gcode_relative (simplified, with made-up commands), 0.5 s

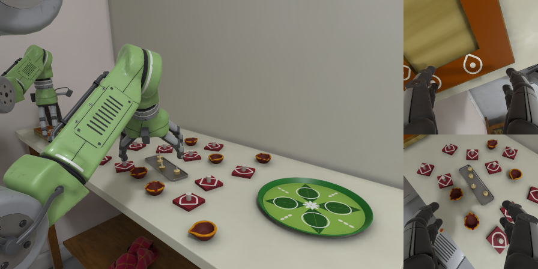R 418 -71 115, 47 38 -80, 63 -78 0, 118, tips 18 -67 147, 18 67 147, -18 67 147, -18 -67 147. L 482 509 67, 4 1 -100, -58 -81 -3, 126, tips 18 74 147, 18 -74 147, -18 -74 147, -18 74 147. Base. Camera -45 -538 360, 78 54 -31, 56 -83 -1

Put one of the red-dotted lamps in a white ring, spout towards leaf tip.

T1 G91 G1 X0.4 Y0.1 Z-34.8 A0.0 B0.0 C0.0 S83.8
T1 M100 (thumb) 0.0 8.5 -0.1
T1 M100 (index) 0.0 -18.3 0.0
T1 M100 (middle) 0.0 -17.0 0.0
T1 M100 (ring) 0.0 17.1 0.0
